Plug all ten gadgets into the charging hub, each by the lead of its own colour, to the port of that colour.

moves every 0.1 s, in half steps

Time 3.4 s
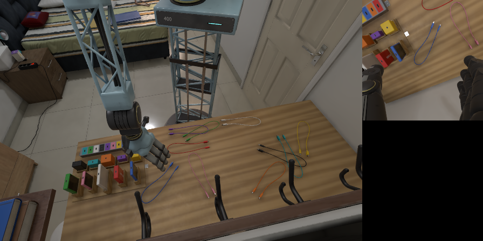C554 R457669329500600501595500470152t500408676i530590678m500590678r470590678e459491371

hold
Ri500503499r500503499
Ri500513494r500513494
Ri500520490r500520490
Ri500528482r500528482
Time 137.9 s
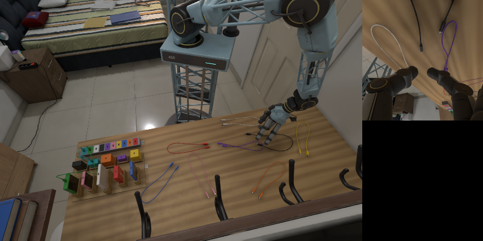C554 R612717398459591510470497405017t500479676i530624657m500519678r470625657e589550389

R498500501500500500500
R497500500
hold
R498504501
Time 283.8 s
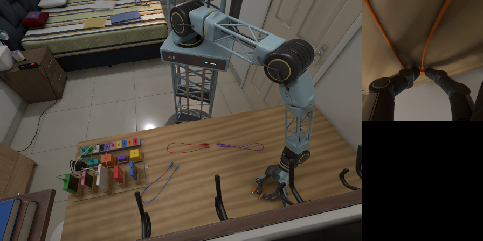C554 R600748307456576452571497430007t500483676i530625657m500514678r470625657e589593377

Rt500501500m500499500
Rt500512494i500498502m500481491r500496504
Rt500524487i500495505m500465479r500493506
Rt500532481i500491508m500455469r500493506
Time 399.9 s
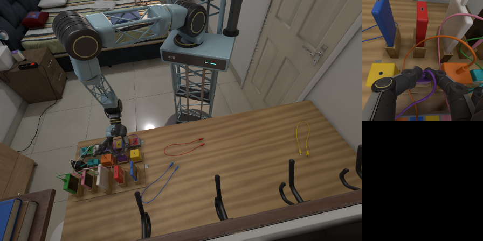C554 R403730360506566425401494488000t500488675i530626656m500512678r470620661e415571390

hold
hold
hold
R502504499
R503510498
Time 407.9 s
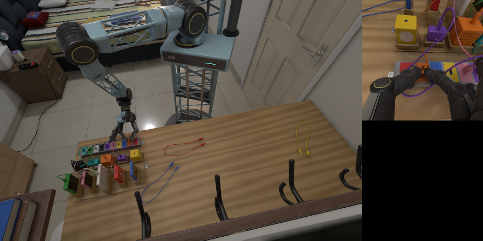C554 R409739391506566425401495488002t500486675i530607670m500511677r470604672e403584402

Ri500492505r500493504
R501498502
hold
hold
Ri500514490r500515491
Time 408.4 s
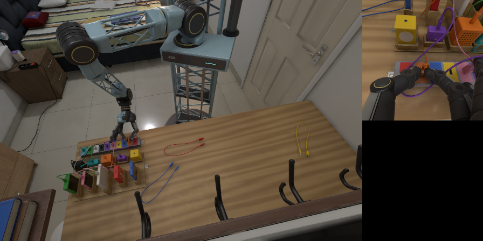C554 R408739391505566425401495488002t500486675i530605672m500511677r470599675e403584402

Ri500517488r500519488
Ri500516488r500518488
Ri500512490r500517486
hold
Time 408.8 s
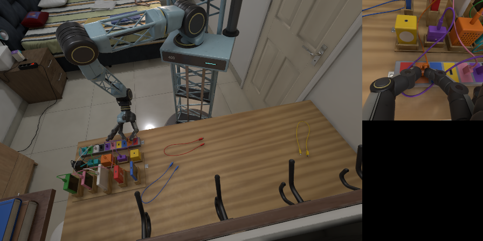C554 R409739391506566425401494488002t500486675i530623658m500511677r470621660e403584402

Rr500507494
Ri500502498
Rr500499501
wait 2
R499502498
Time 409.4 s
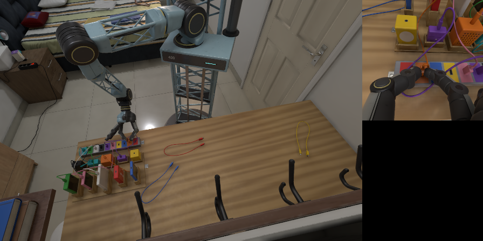C554 R409739391506566425401494488001t500486675i530626656m500511677r470625657e403584402

R496506495
R496510495
R498512494
R498512494
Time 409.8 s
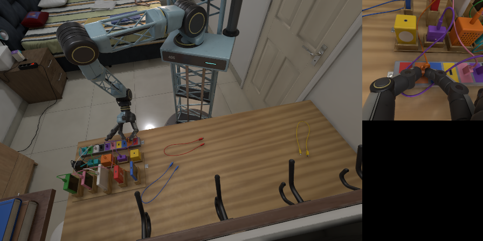C554 R408739390506565425401495488001t500487674i530626656m500512677r470625657e403585402

hold
R499512496
hold
Rt500505498i500499501m500478489
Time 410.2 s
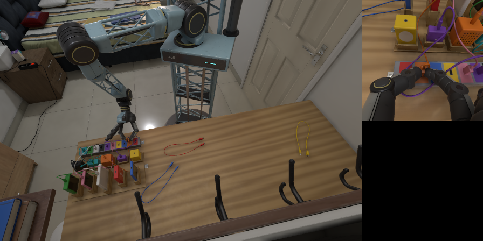C554 R408739390506565425401495488001t500487674i530626656m500512677r470625657e403585402

R498506497t500492502m500508501
R499500498t500491502m500509501
R500498500t500492502m500510501
R501492504t500495501m500506501
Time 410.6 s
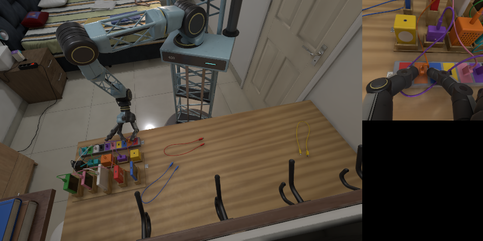C554 R408739390506566425401495488018t500479676i530625656m500520678r470625657e403585402

R500488510t500500501m500500501
R499484516t500502500m500498500
R498474524m500497500e498480507
R498462527t500502499e499470508
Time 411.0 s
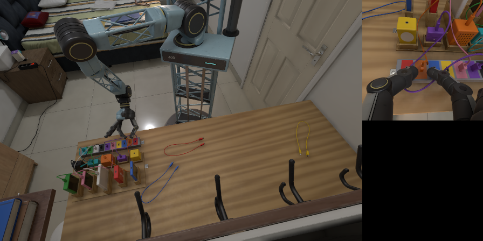C554 R408734395506566425401494488016t500479676i530625656m500518678r470625657e402581403

R500452523e504460505
R499448516
R500446513
R499450511
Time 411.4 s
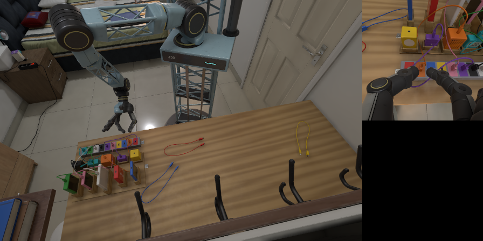C554 R408723398505566425401494488014t500480676i530625656m500518678r470625657e403572405

R501470507
hold
hold
hold
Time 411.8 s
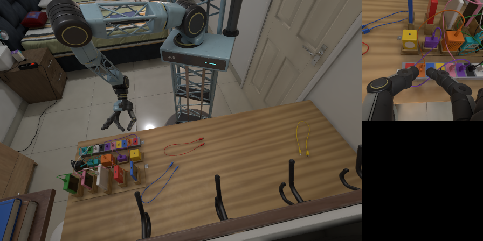C554 R408720399506566425401495488014t500480676i530625656m500518678r470625657e404568406

hold
hold
hold
R499500498
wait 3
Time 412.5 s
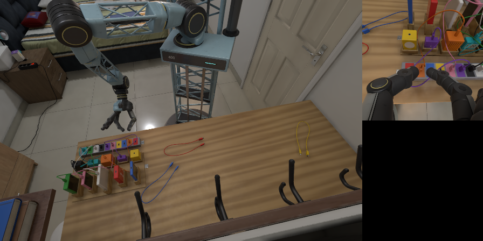C554 R407720399506566425401495488014t500480676i530625656m500518678r470625657e404568406

R514490499500498500500t500498500m500502500
R533482497500492500500
R558486493500482500500
R580496489500472500500
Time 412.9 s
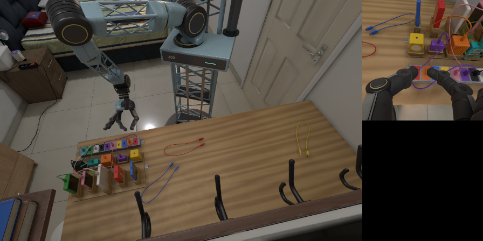C554 R414718398511566425402494481017t500479676i530625656m500519678r470625657e406566403

R599502487500466500500e529512452
R610504486500460500500
R612504484500458500500
R609504484502456499500
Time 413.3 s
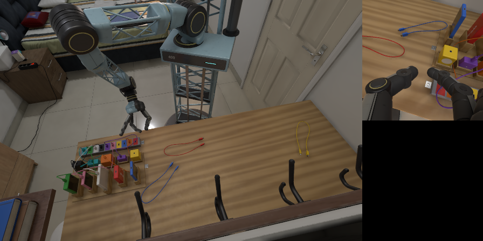C554 R438718395530566431411494455017t500479676i530625656m500519678r470625657e413568393

R607504485500454497500
R605504485500452497500e559506436
R602504484502450499500e573500428
R603502483500450500500e579500432
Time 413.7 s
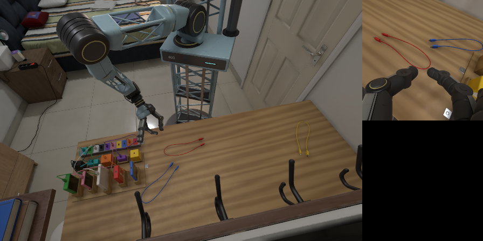C554 R461719393553566446432495427018t500479676i530625656m500519678r470625657e426569379

R602502482501450502500
R601502483504450502500
R599502481502448503500
R601502483502448503500
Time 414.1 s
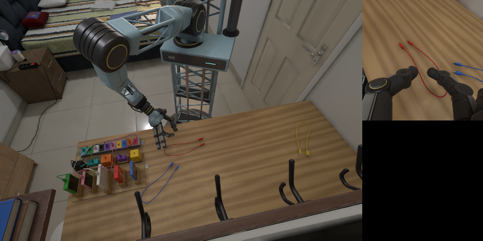C554 R483720390568567470465495407018t500478676i530625656m500519678r470625657e446567366

R601502483502450506500
R601502483502452509500
R595500485501454512500e623464466
R590500486501456514500e623458476
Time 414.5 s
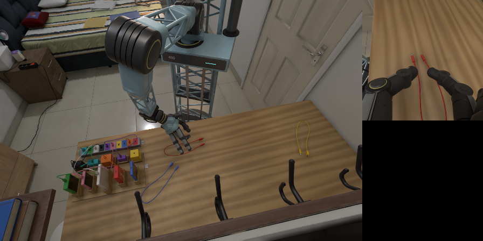C554 R505720387570572497501495400018t500478676i530625656m500519678r470625657e473561356

R589500487498458517500
R589500487496458518500
R589500487496458518500
R590500489495460519500
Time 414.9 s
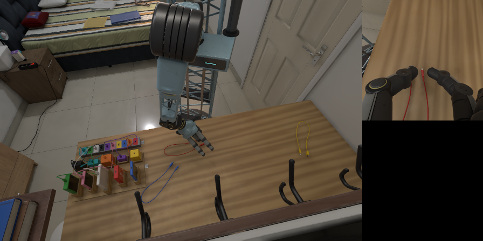C554 R524721385558580516533495406018t500478676i530625656m500519678r470625657e502552354

R590500489492462519500
R593500489489462519500
R591500487489462519500
R593500489486462518500
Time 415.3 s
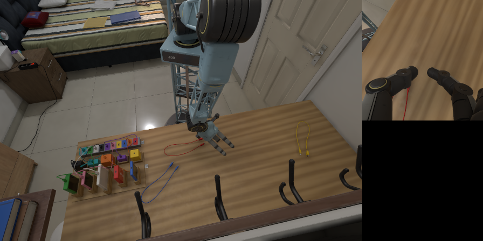C554 R543721383540588525559496420018t500478676i530625656m500519678r470625657e530545359

R593500489485462517500
R595500492483464518500
R599500491481466517500
R604500490478466517500
